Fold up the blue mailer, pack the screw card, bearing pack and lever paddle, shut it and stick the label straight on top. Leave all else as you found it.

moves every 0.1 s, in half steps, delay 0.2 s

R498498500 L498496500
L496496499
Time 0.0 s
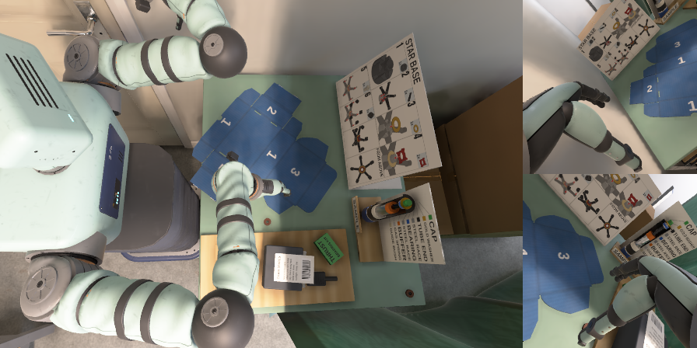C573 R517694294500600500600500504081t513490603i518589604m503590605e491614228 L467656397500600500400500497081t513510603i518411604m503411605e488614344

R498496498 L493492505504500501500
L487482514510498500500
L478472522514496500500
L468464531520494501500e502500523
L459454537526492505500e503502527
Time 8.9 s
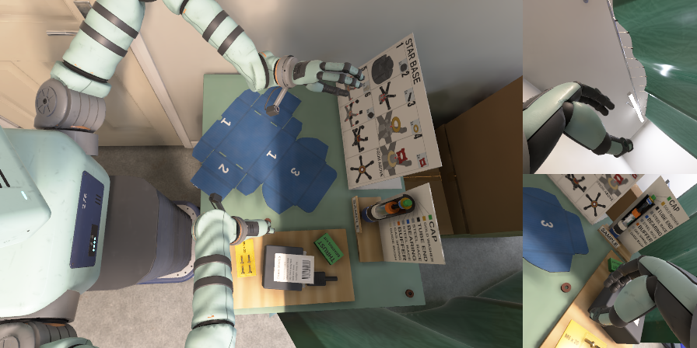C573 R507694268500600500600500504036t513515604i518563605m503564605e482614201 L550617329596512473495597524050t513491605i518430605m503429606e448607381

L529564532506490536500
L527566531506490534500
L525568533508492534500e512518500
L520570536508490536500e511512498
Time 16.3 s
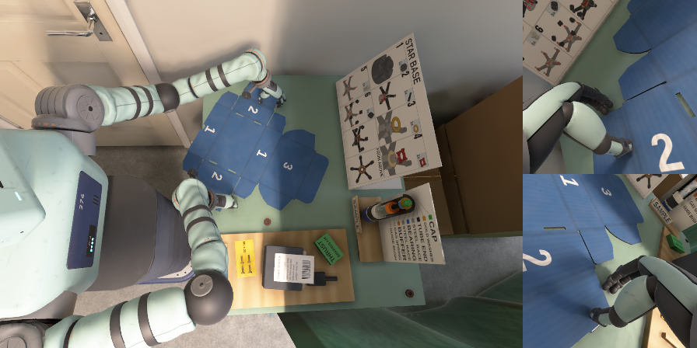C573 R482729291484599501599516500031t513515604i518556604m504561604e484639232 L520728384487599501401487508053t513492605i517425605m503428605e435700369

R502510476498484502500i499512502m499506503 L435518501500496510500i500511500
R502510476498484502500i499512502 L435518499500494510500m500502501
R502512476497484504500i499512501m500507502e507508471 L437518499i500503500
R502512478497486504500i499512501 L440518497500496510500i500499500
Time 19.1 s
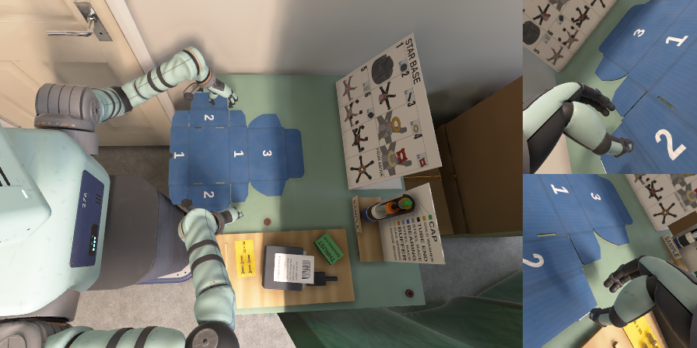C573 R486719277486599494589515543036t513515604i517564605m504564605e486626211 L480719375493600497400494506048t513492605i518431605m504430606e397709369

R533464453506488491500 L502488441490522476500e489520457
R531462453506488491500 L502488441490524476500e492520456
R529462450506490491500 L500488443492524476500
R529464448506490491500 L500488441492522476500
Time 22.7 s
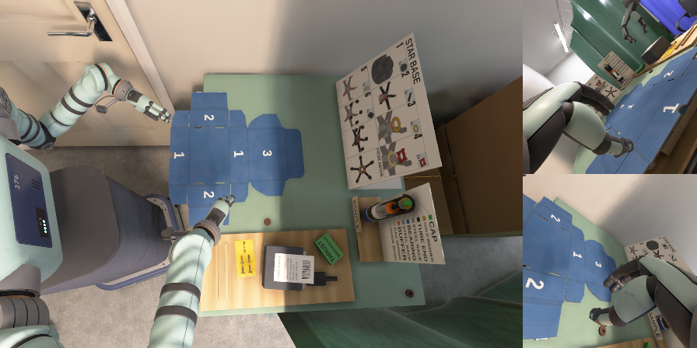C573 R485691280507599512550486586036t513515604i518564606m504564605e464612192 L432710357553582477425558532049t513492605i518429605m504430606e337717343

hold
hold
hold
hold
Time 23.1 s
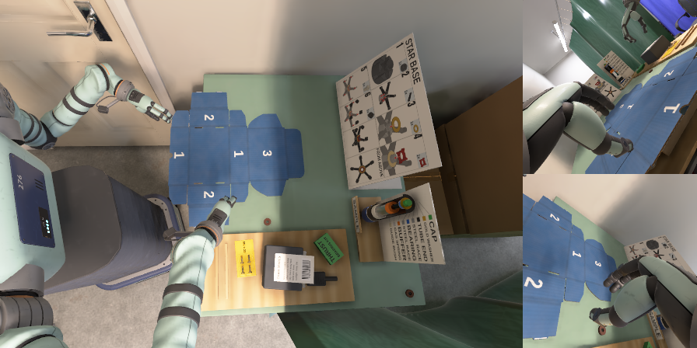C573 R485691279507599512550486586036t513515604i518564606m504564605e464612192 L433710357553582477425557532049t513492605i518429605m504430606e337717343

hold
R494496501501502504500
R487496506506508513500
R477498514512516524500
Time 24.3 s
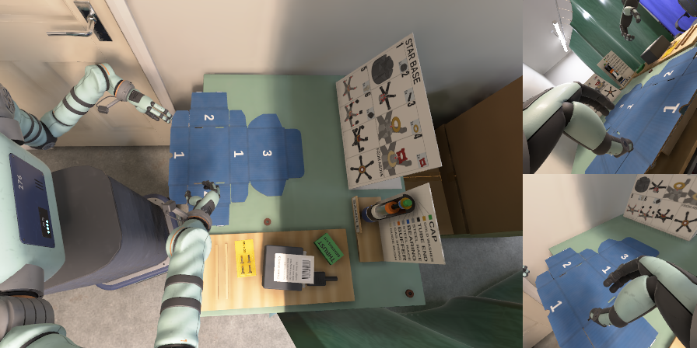C573 R467685295446562557583529548036t513515604i518564606m504564605e466617194 L433710357553582477425557532049t513492605i518429605m504430606e337718343

R485442550526570641500
R498444544524570650500
R513450539521568656500e511536508
R525460531520566662500
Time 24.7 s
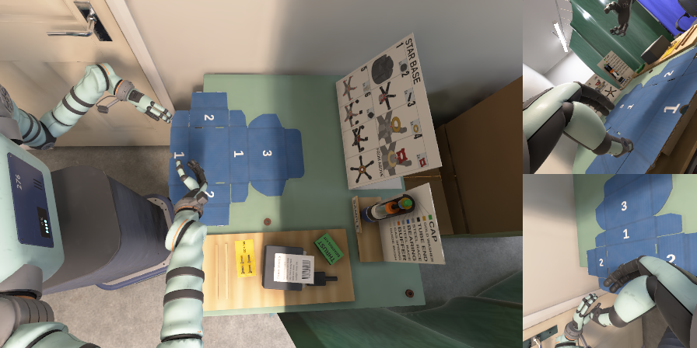C573 R463671308460490591535590525036t513515604i518564606m504564605e469623195 L433710357553582477425557532049t513492605i518429605m504430606e337717343

R529472521520560666500
R532484514520556666500e506544499
R531494508520552664500e505536505
R526504505521548660500e504540501
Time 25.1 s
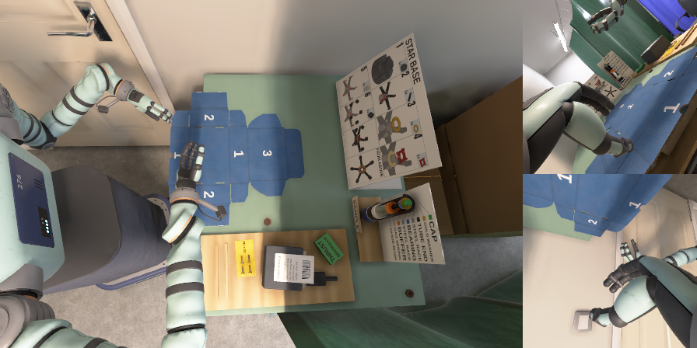C573 R472663314539474589439565545036t513515604i518564606m504564605e471632196 L433710357553582477425557532049t513492605i518429605m504430606e337717343

R520512501522544652500e504542503
R514514498524542642500e502538500
R511516496523540632500e500536500
R505514497522536620500e498534498
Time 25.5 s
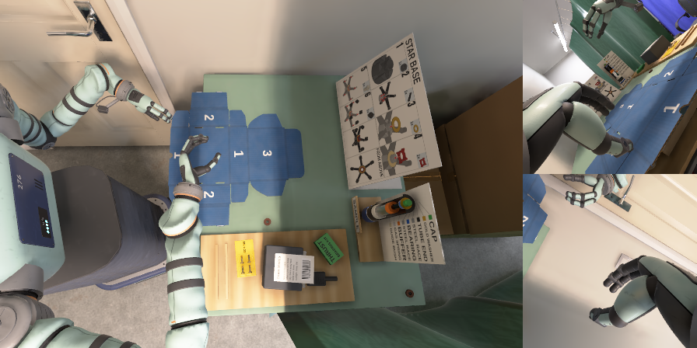C573 R479667315564541566447461575036t513515604i518564606m504564605e472641197 L433710357553582477425557532049t513492605i518429605m504430606e337718343

R501514496520532607500e498530500
R501512496518528593500e498524500
R501510496515526576500e500520500
R499508496512520559500e500514502
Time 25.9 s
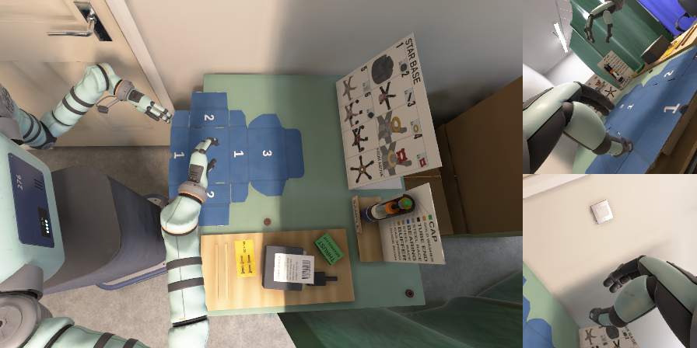C573 R479672314530573562516432572036t513515604i518564606m504564605e471647197 L433710357553582477425557532049t513492605i518429605m504430606e337717343

R498506498509514542500
R498500498506510525500
R496498497502504513500
hold
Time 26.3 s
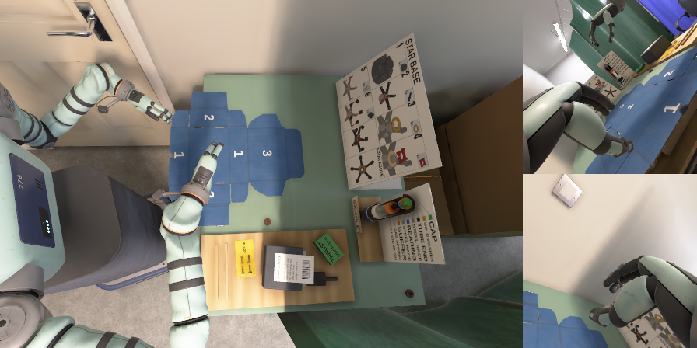C573 R479674314512575564546438564036t513515604i518564606m504564605e471650197 L433710357553582477425557532049t513492605i518429605m504430606e337718343

R498498500
R498498500500500498500
hold
Re496524499
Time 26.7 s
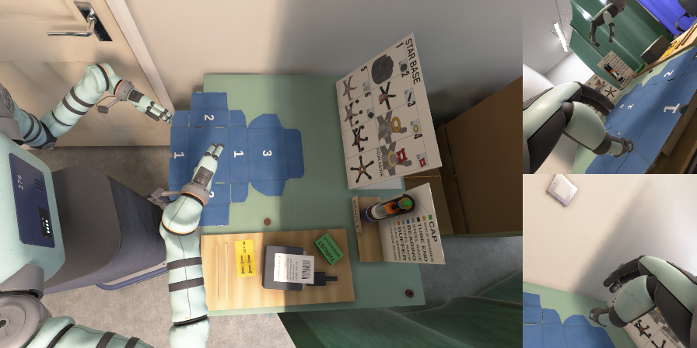C573 R478674314510576565548439563036t513515604i518564606m504564605e471650197 L433710357553582477425557532049t513492605i518429605m504430606e337717343

Re490562500
Re481588503
R498498500e474598510
Re469602517
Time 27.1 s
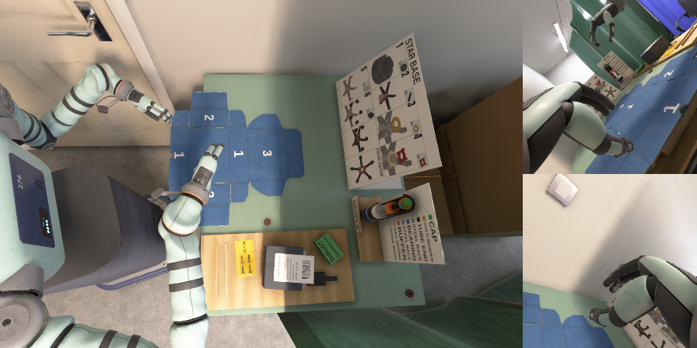C573 R478674314510576565548439563036t513515604i518564606m504564605e470656197 L433710357553582477425557532049t513492605i518429605m504430606e337717343

Re461606528
Re453606538
R498496500e442604551
Re432602565
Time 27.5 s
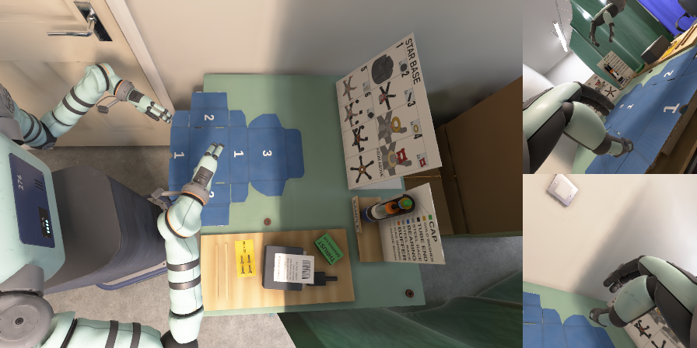C573 R478674314510576565548439563036t513515604i518564606m504564605e463678200 L433710357553582477425557532049t513492605i518429605m504430606e337717343

Re423592580
Re440562567
hold
hold
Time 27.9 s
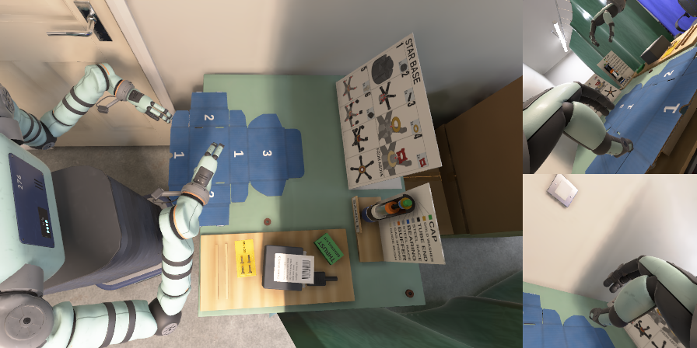C573 R478674314510575565548439563036t513515604i518564606m504564605e449700214 L433710357553582477425557532049t513492605i518429605m504430606e337717343

hold
hold
R495518507486496502500
R491540517471492505500
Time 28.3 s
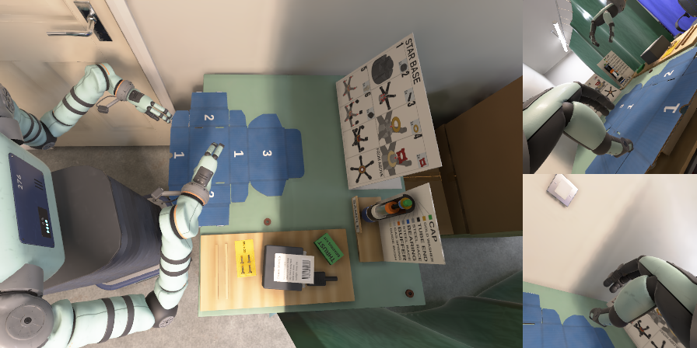C573 R478674314511575565548439563036t513515604i518564606m504564605e446703218 L433710357553582477425557532049t513492605i518429605m504430606e337717343

R490546523465490504500
R492546523465490504500
R492546521465490504500e523476528
R492546521465490502500
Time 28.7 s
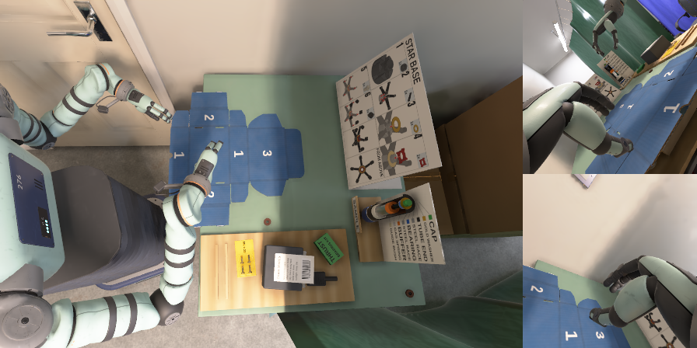C573 R477683317505588548545455577036t513515604i518564606m504564605e450699220 L433710357553582477425557532049t513492605i518429605m504430606e337717343

R492546523465490502500
R492546523465490504500 L499498496
R492546523465490504500 L503508484e493500495
R492548523467490504500 L505518472e485498491
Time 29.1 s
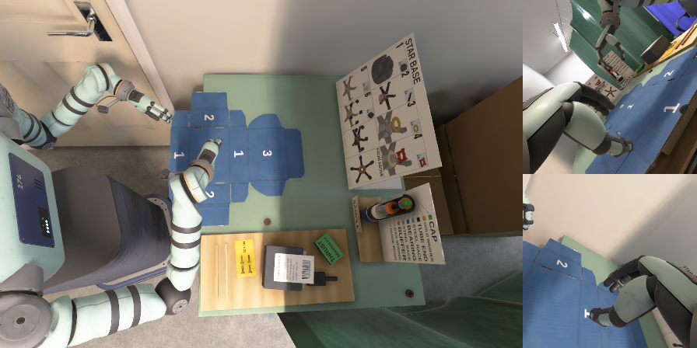C573 R475695322500597522540479590036t513515604i518564606m504564605e455694227 L433710357553582477425557532049t513492605i518429605m504430606e337717343

R492552523467490502500 L506522467500498500500e484498489
R492556521467490502500 L508522465e483496491
R493572515477494502500e497490530 L508522465e485496493
R495584507488496500500e495502507 L506522468e487496494
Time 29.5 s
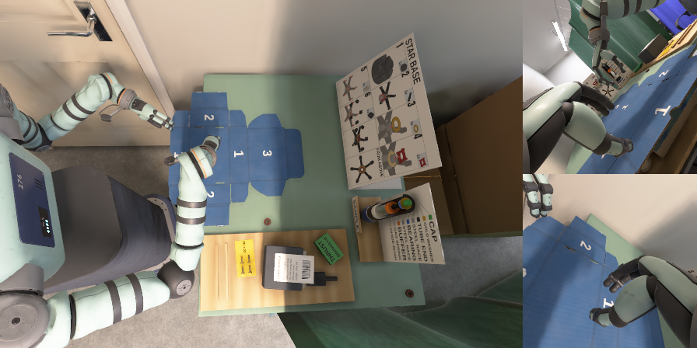C573 R474707326496600496532505594036t513515604i518564606m504564605e458688237 L434715351553582478424557531049t513492605i518429605m504430606e334717341

R498574500e492514499 L501512480e492500497
R498556498500500500500 L499500492e498500500
R498542498 Le500500502
R498532498
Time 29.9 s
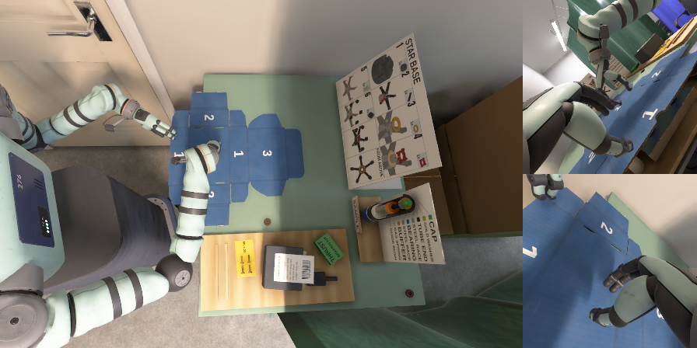C573 R473724328496599486530514594036t513515604i518564606m504564605e456688240 L436719346553582478424557531049t513492605i518429605m504430606e331716339

R499522496
hold
Ri501503501m500501501
hold
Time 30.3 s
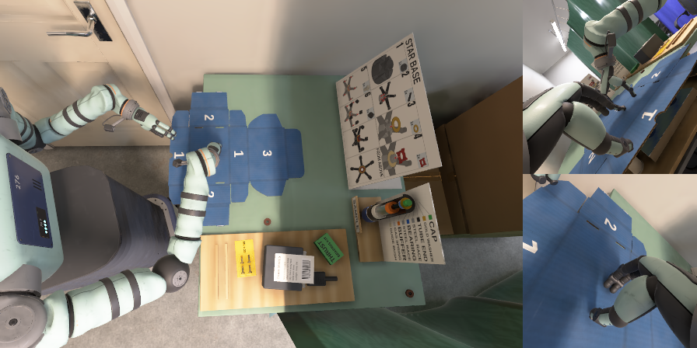C573 R473728329496599489530512595035t513515604i517561604m504563604e455690240 L435719346553582478424557531049t513492605i518429605m504430606e331716339

Ri501504501
Ri501505502m499503502
Ri501506502 L502496500
hold
Ri501507502m499504502
hold
Ri501508502
R499520494m499504502
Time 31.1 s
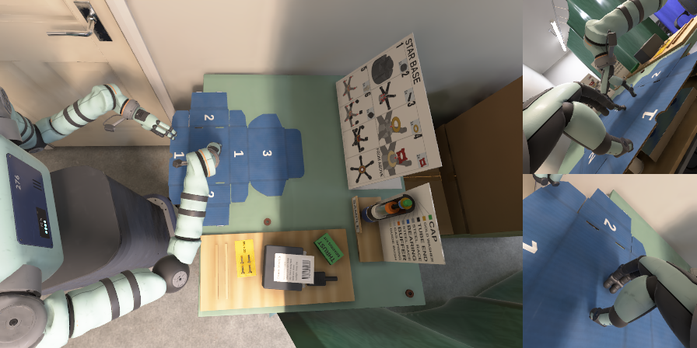C573 R473728329497599489530511595034t513515604i517561605m503563605e455690240 L436719346553582478424557531049t513492605i518429605m504430606e331716340

Ri502508501 L504510501e496500501
Ri502509501m499504501 L506532499e490496508
L508544499e491498506
Ri502510501m500505501 L512544502500498500500e501502496
L520534503e515506495
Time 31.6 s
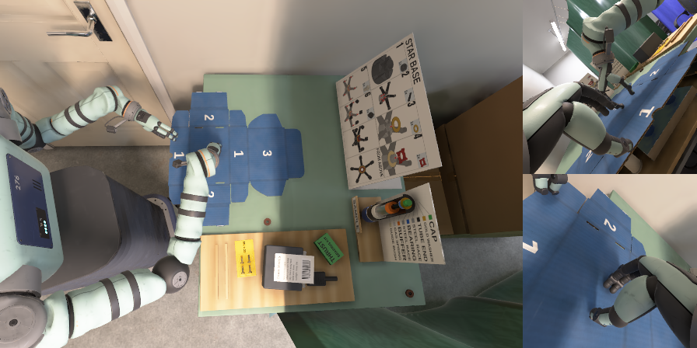C573 R473728328497599489530511595035t513515604i517562605m503563605e455690240 L436722346553582478424557532049t513492605i518429605m504430606e331716341

L530520501
Ri502510501 L530494501502496502500e522504514
Rm499504502 L520462503503490505500e510498524
Ri502511501 L518444503503486507500
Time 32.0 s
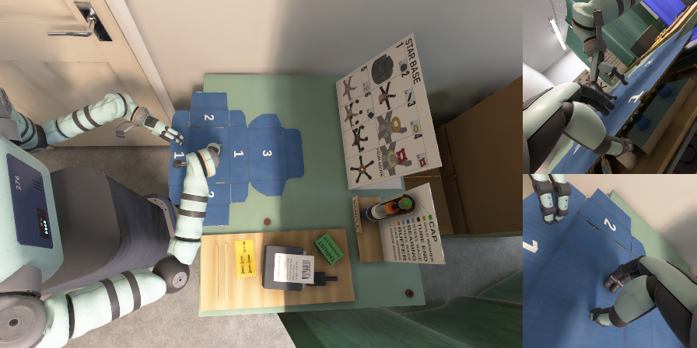C573 R473728328497599489530511595036t513515604i518562605m504564605e455690240 L441730346553582478424558531049t513492605i518429605m504430606e334717340

L526444503503484509500
L538448503502480511500t498496500e550512505
L548458504502480513500t498494500e563510513
Ri502512501 L558472506502480513500t498493500e570506516
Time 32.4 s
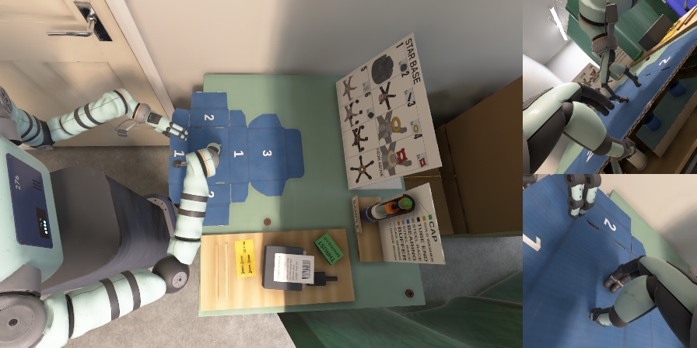C573 R473728328497599489530511595035t513515604i518562605m503564605e455690240 L445721347551585485419553525054t514496604i518429605m504430606e338718343

L562486505503478515500t498492500e575504515
L562500505503480515500t498490500e571502511
L558510506502484514500t498489500e563498513
Ri502512501 L548516504502490514500t499490500e552494515
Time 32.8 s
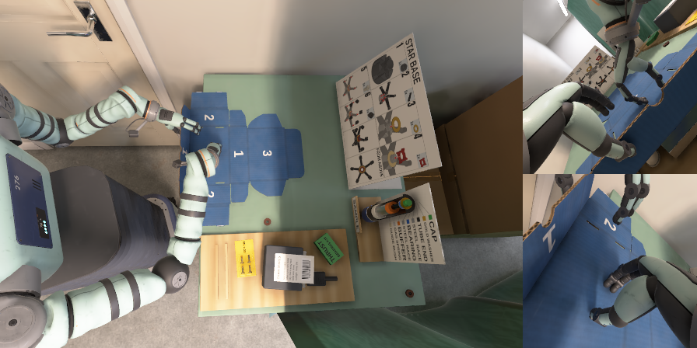C573 R473728328497599489530511595036t513515604i518563605m503564605e455690240 L458715348542590495410543510054t513497604i518429605m504430606e357719347

L538520505502494513500t499490500
Ri502513501 L528516503501498508500t500490500
hold
hold
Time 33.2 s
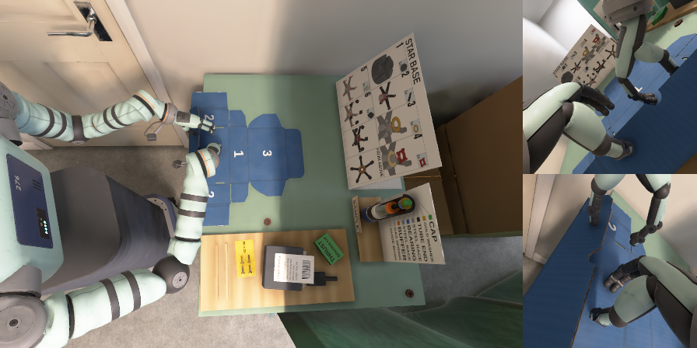C573 R473728328497599489530511595036t513515604i518563605m503564605e455690240 L466718349534594499406534504052t512494604i518429605m504430606e365718349

Lt500488499
Rm500503502 Lt500487499
Ri502513501 Lt501486499
L491496503499502494500
L465480502499506484500t501485499
Ri502514501 L446480509499506484500
